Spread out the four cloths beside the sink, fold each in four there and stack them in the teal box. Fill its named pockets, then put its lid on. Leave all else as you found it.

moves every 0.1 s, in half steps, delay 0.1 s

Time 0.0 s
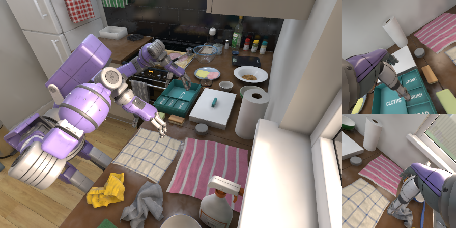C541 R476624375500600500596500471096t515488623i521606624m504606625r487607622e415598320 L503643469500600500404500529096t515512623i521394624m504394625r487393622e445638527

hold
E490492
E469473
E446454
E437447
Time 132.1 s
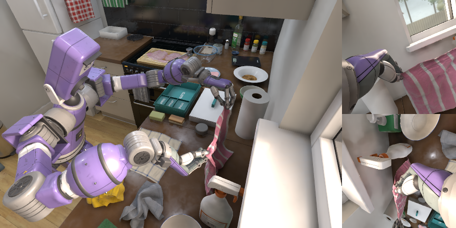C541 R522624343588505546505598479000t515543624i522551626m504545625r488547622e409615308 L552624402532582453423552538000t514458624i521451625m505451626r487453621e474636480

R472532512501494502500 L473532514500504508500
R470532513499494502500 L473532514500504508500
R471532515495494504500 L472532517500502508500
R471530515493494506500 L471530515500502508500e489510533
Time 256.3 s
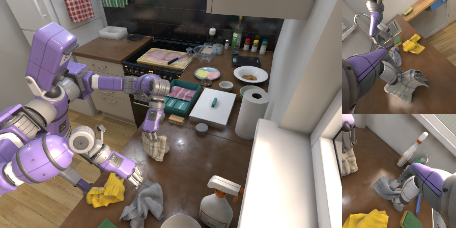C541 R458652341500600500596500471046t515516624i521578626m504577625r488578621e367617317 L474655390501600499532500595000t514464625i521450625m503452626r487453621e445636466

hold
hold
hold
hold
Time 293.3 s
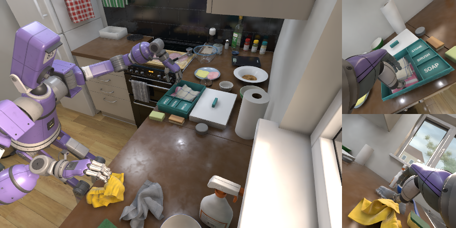C541 R431662350572569490568427491035t515523624i521572625m504572625r488571621e315658320 L496655503496600502410496543035t515478624i521428626m504428625r487428622e413637532

R489524510499506496500i500495500m500495500 L473476441
R491522509499506496500t500503500m500499500 L473476439497500496500
R493520507t501516496i500490498m500495499 L473478437
R497518505500502498500t500502500i500499500m500499500 L473480437499498496500
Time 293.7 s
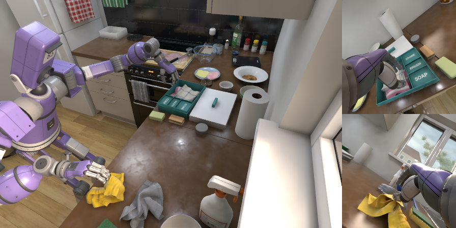C541 R430666352574566487565425489027t515525624i521567625m504567625r488567621e313663322 L491650491498600501409498542035t515478624i521428626m504428625r487428622e414637532

R499516504500504498500 L475482437499498496500
R500514502e501510504 L475486437499500496500
R500512502 L475486437499500496500
R502510500500500498500 L474486435501498496500e511494480
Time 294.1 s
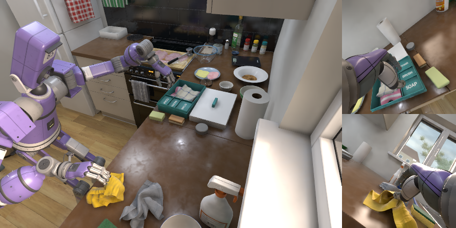C541 R429670352574566486564424487023t515528624i521566625m504566625r488567621e313667324 L485646477501600500409501542035t515478624i521428626m504428625r487428622e416637529

R502512500500502498500 L474488433501498494500e513492478
R502510500 L474490433501498494500e515492476
R502510502 L474492435503498493500
R502506500 L474490435505498493500
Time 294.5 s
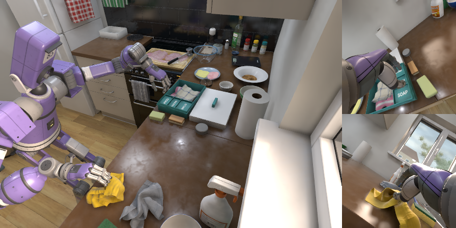C541 R429672352575565485563424487023t515528624i521566625m504566625r488567621e313669325 L480643463506600501409505540035t515478624i521428626m504428625r487428622e418636524

R504506499500500498500 L474492433505498491500
R504506499 L474498431505496491500
R506504499 L472502431505496491500
R512504498 L472504433507498491500
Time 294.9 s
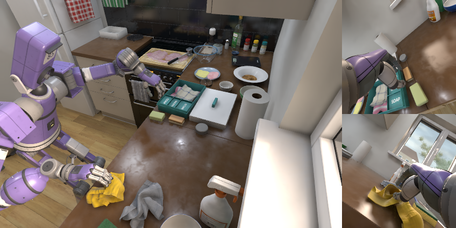C541 R430674352575564485563423487023t515528624i521566625m504566625r488567621e313671326 L475642448512599505408509538035t515478624i521428626m504428625r487428622e422635515

R516504498 L473504435509498491500
R518502495 L473506437508498489500
R518502495 L475508441508498489500
R516502498 L479508453509498491500e508486454
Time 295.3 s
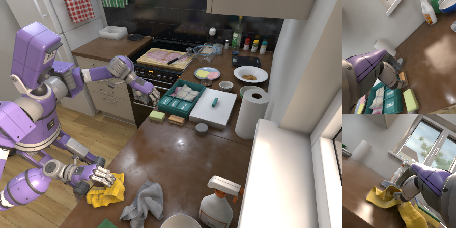C541 R433674352575564485563423487023t515528624i521566625m504566625r488567621e316673327 L469643434519598511408514537035t515478624i521428626m504428625r487428622e426634504

R514500498 L483506464507498493500
R510500499 L488504473505498495500
R506502499 L491506483504498497500
L497502492502500498500
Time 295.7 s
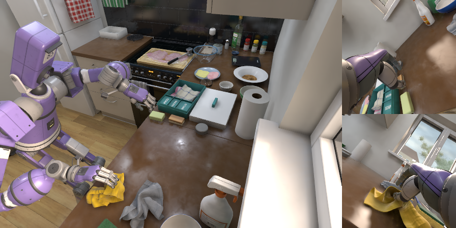C541 R436675351575564485563423487023t515528624i521566625m504566625r488567621e318675327 L465644426524595517408517536035t515478624i521428626m504428625r487428622e427632495

hold
L500500500
hold
Rt500503500i500496500m500496500r500497500
Rt500504500i500495500m500495500r500495500
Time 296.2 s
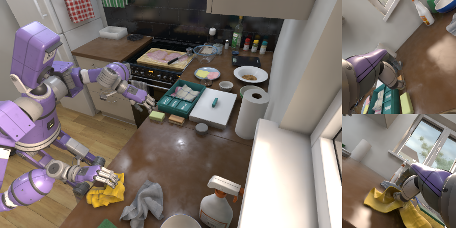C541 R436675351575564485563423487023t515528624i521566625m504566625r488567621e318675327 L465644425525595518409517537035t515478624i521428626m504428625r487428622e427632495

Rt500504500i500495500m500495500
Rt500504500i500495500m500495500r500495500
Rt500504500i500495500m500495500r500495500
Rt500504500i500495500m500495500r500495500
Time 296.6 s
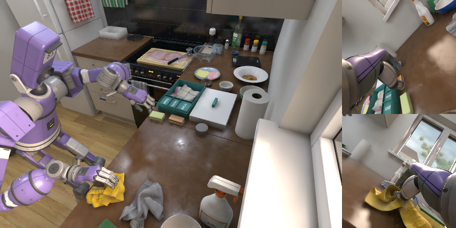C541 R436675351575564485563423487014t515532624i521560625m504560625r488562621e318675327 L465644425525595518409517537035t515478624i521428626m504428625r487428622e427632495

Rt500504500i500494500m500495500r500495500
Rt500504500i500494500m500495500r500495500
Rt500504500i500494500m500495500r500495500
Rt500504500i500494499m500495500r500495500
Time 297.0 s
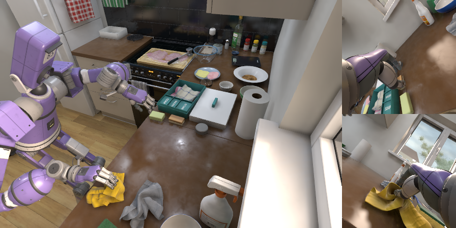C541 R436675351575564485563423487002t515537624i521554626m504554626r488556622e318675327 L465644425525595518409517537035t515478624i521428626m504428625r487428622e427632495

Rt500505500i500494499m500494500r500495500
Rt500506500r500495500
Rr500496500
Rt501515495i499491497m500496497
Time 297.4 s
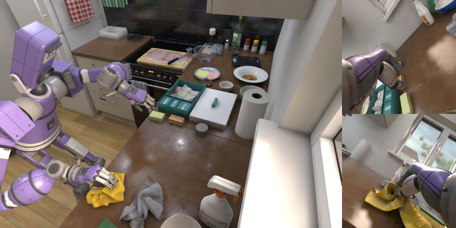C541 R436675351575564485563423487000t515537626i521551626m504549626r488549622e318675327 L465644425525595518409517537035t515478624i521428626m504428625r487428622e427632495

Rt503529487i498483493m501491495
Rt505541477i497475487m502487492
Rt506541477
Ri497476487
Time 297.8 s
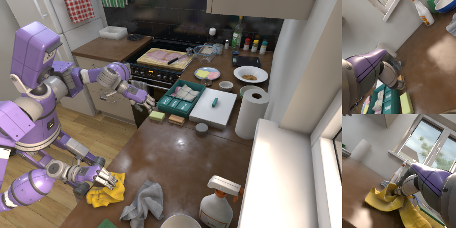C541 R436675351575564485563423487000t514540625i521549625m503548626r488547622e318675327 L465644425525595518409517537035t515478624i521428626m504428625r487428622e427632495

Rt507537478
hold
hold
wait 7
R502492500500500502500
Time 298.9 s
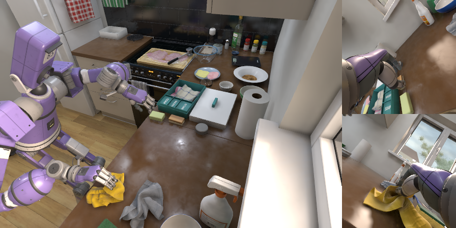C541 R436675351575564485563423487000t513543624i522549625m502548626r488547622e318674327 L465644425525595518409517537035t515478624i521428626m504428625r487428622e427632495

R502482500501502506500
R504470499501502508500
R506460499501502510500
R508452501504502512500
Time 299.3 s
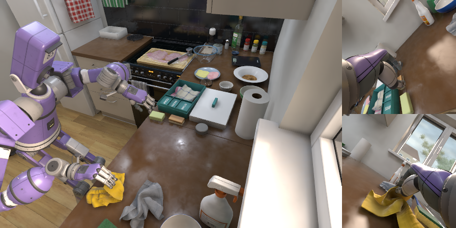C541 R437671351573567484565426486000t513543624i522549625m502548626r488547622e321672326 L465644425525595518409517537035t515478624i521428626m504428625r487428622e427632495

R508444503504500514500t507536479
R508442503502500514500
R510444503502502516500e549468491
R513446504504502516500e554470496
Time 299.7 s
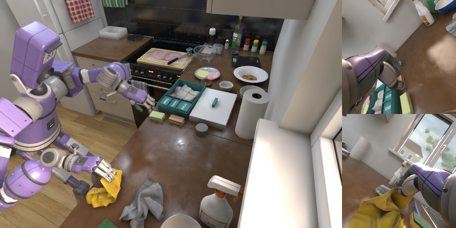C541 R438660351566574485572432484000t513543624i522549625m502548626r488547622e329665323 L465644425525595518409517537035t515478624i521428626m504428625r487428622e427632495

R515444506504502516500e559474502
R515444508504502514500e564474507
R516446510504502514500
R518444510502502516500
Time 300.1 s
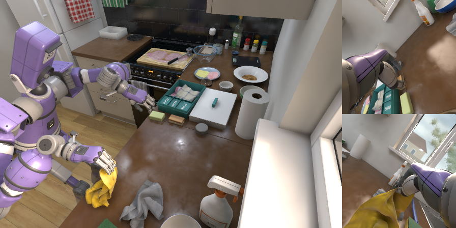C541 R441648353557581486579442481000t513544624i522549625m502548626r488547622e341659323 L465644425525595518409517537035t515478624i521428626m504428625r487428622e427632495

R518444510502502516500
R516448512504502514500
R516446512504502512500
R518446512504504512500
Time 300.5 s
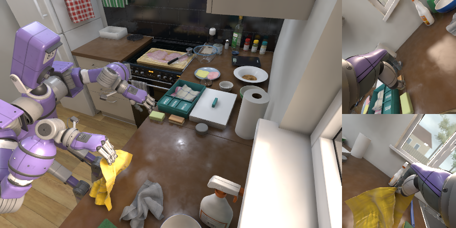C541 R444637355547587488585451478000t514544624i522550625m502548626r488547622e355652326 L465644425525595518409517537035t515478624i521428626m504428625r487428622e427632495

R518446512504504512500
R518448512502502512500
R518448512502502512500
R518446514504502512500
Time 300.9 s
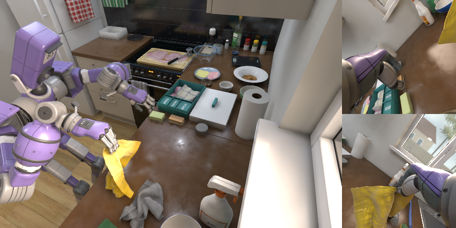C541 R448626358539592489588460475000t514544624i522550625m502548626r488547622e367643332 L465644425525595518409517537035t515478624i521428626m504428625r487428622e427632495

R518450516504502512500
R516452516503502510500
R514456514501502510500
R514462510501502508500
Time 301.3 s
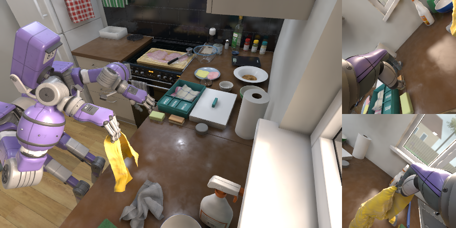C541 R451615361530595491591469473000t514544623i522550626m502548626r488547622e376632338 L465644425525595518409517537035t515478624i521428626m504428625r487428622e427632495

R511470508501500506500
R509478507
R507484505500500502500
hold
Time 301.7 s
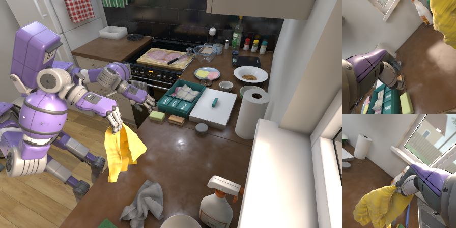C541 R454608363525596492592473473000t514544623i522550626m502548626r488547622e380624344 L465644425525595518409517537035t515478624i521428626m504428625r487428622e427632495

hold
R500500500
hold
hold
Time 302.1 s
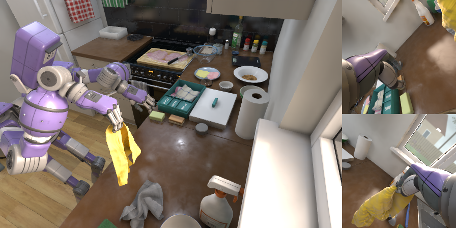C541 R454607363525597492593474473000t514544623i522550626m502548626r488547622e380623344 L465644425525595518409517537035t515478624i521428626m504428625r487428622e427632495

hold
hold
hold
hold
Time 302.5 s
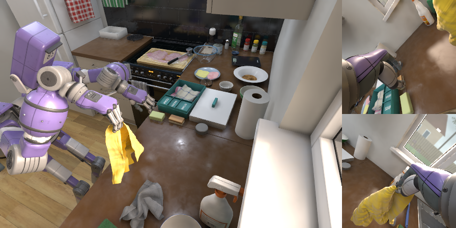C541 R454607363525597492593474473000t514544623i522550626m502548626r488547622e380623344 L465644425525595518409517537035t515478624i521428626m504428625r487428622e427632495

hold
hold
hold
hold
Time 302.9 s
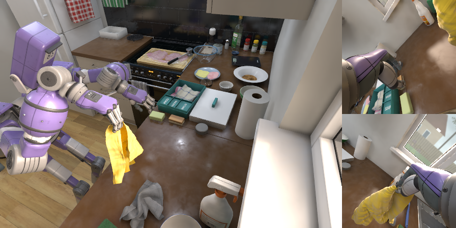C541 R454607363525596492593474473000t514544623i522550626m502548626r488547622e380623344 L465644425525595518409517537035t515478624i521428626m504428625r487428622e427632495

hold
hold
hold
hold
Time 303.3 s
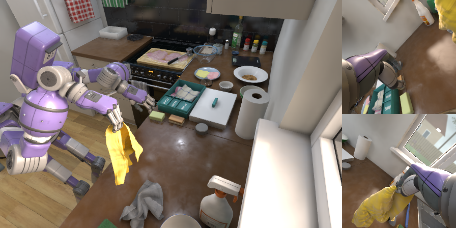C541 R454607363525597492593474473000t514544623i522550626m502548626r488547622e380623344 L465644425525595518409517537035t515478624i521428626m504428625r487428622e427632495

hold
hold
hold
hold
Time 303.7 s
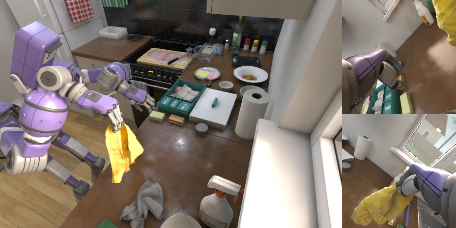C541 R454607363525596492593474473000t514544623i522550626m502548626r488547622e380623344 L465644425525595518409517537035t515478624i521428626m504428625r487428622e427632495

hold
hold
hold
hold
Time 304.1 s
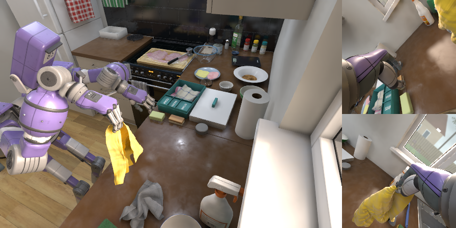C541 R454607363525596492593474473000t514544623i522550626m502548626r488547622e380623344 L465644425525595518409517537035t515478624i521428626m504428625r487428622e427632495

hold
hold
hold
hold
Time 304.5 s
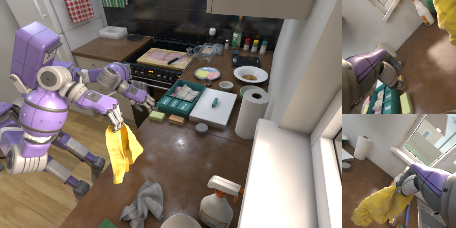C541 R454607363525596492593474473000t514544623i522550626m502548626r488547622e380623344 L465644425525595518409517537035t515478624i521428626m504428625r487428622e427632495

hold
hold
hold
hold
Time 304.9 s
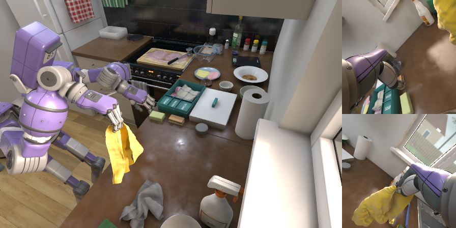C541 R454607363525596492593474473000t514544623i522550626m502548626r488547622e380623344 L465644425525595518409517537035t515478624i521428626m504428625r487428622e427632495

hold
hold
hold
hold
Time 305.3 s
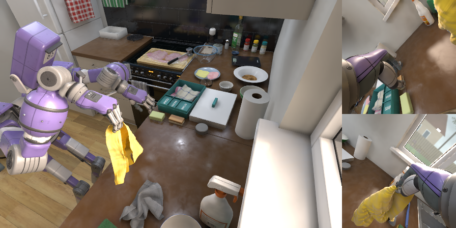C541 R454607363525596492593474473000t514544623i522550626m502548626r488547622e380623344 L465644425525595518409517537035t515478624i521428626m504428625r487428622e427632495

hold
hold
hold
hold
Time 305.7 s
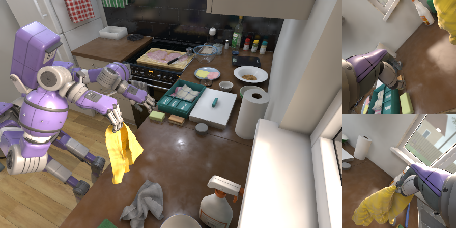C541 R454607363525596492593474473000t514544623i522550626m502548626r488547622e380623344 L465644425525595518409517537035t515478624i521428626m504428625r487428622e427632495

hold
hold
hold
hold
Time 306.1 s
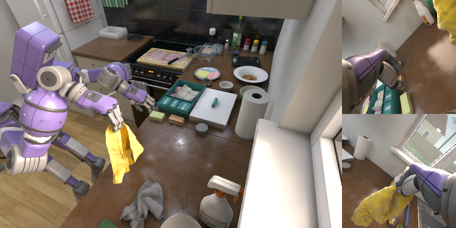C541 R454607363525596492593474473000t514544623i522550626m502548626r488547622e380623344 L465644425525595518409517537035t515478624i521428626m504428625r487428622e427632495

hold
hold
hold
hold
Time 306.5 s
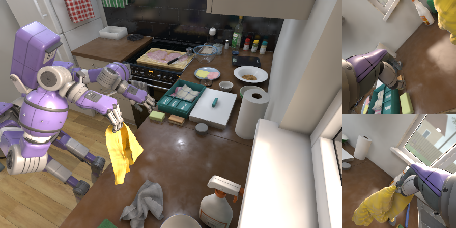C541 R454607363525596492593474473000t514544623i522550626m502548626r488547622e380623344 L465644425525595518409517537035t515478624i521428626m504428625r487428622e427632495

hold
hold
hold
hold
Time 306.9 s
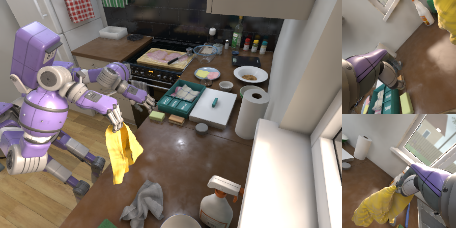C541 R454607363525596492593474473000t514544623i522550626m502548626r488547622e380623344 L465644425525595518409517537035t515478624i521428626m504428625r487428622e427632495

hold
hold
R500500500500496500500 L502500502496500503500
R500500502498492500500 L505500503492500503500
R502498502496486499500 L507500505487502506500
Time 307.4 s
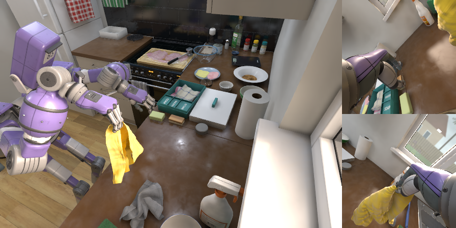C541 R454607363525596492593474474000t514544623i522550626m502548626r488547622e380624344 L465644425524596516408517536035t515478624i521428626m504428625r487428622e427632496

R502498502493480497500e488502486 L507502505483502509500
R500498502492476497500 L509502507479502509500
R500498502492474497500 L511502506477504509500
R503498506491472495500 L511504506475504512500
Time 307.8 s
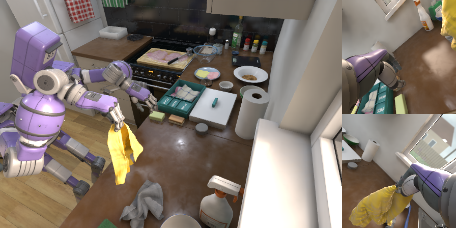C541 R454606364528596491595471490000t513544623i522550625m502548626r488547622e378624342 L467645426519598502408517536035t515478624i521428626m504428625r487428622e427635500

R503500504491472495500 L511504506475502512500
R502500502491472495500 L509504507475502512500
R502498502491470495500 L511504506473502512500
R503498504492470497500 L511506505473502510500
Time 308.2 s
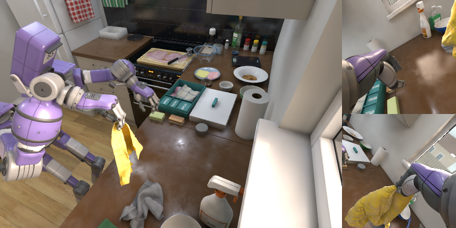C541 R455606364533594491594468513000t513544623i522550625m502548626r488547622e377626340 L468646427510598484407515535035t515478624i521428626m504428625r487428622e425640505

R503498504492472497500 L510506503475502510500
R503500504491472495500 L508506503475502512500e490518526
R500500502491472495500 L508508503475502512500
R500498502491472495500 L508508501475502510500
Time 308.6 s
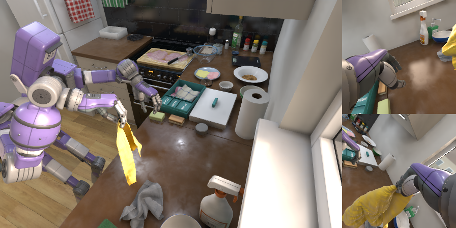C541 R456606365538592493588467535000t513544623i522549625m502549626r488547622e377627340 L470647427501594465407514533035t515478624i521428626m504428625r487428622e423645510

R502498502492472497500 L510508501475502510500
R503498504492472497500 L510508501475502512500
R503498504491472495500 L510510499475500512500
R503498504489472495500 L508510499475500510500
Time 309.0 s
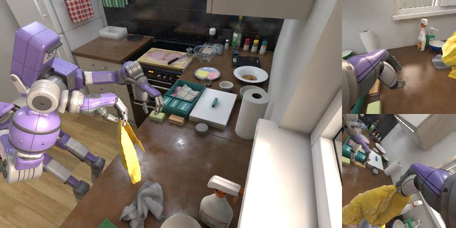C541 R456605366542591495577467555000t513545623i522549625m502549626r488547622e377628340 L472648426493585449406512532035t515478624i521428626m504428625r487428622e421651514

R502498502489470495500 L506510499473500510500
R502498502491470495500 L508512499473500512500
R502498502492472497500 L508512497475500512500
R502498502492474497500 L507510493477502509500
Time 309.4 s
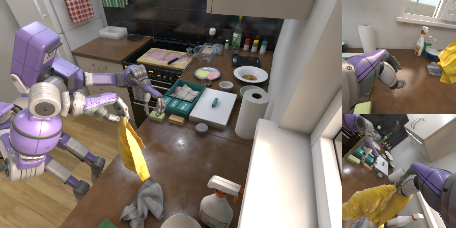C541 R457605367546589498562469572000t513545623i522549625m502549626r488547622e378627341 L473650425487573433405511530035t515478624i521428626m504428625r487428622e419657516

R503500504492476497500 L505510493477502509500
R502500502493480497500 L505510495481500507500
R500498502493482497500 L506510497485498506500
R500498502496488499500 L504506497489500506500
